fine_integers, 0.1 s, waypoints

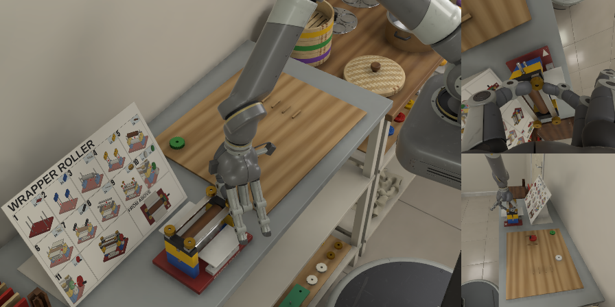R 477 335 141, 6 10 -99, -83 56 1, 18, tips 0 -23 157, 30 118 163, 0 18 159, -30 118 163. Base. Camera -48 1265 1397, 34 -61 -71, -88 -47 -2
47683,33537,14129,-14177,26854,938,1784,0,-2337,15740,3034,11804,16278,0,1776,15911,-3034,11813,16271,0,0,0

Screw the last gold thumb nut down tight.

47631,33522,14010,-4572,30317,1370,307,0,-1956,15666,3034,11905,16194,0,1557,15820,-3034,11901,16198,13,4,9
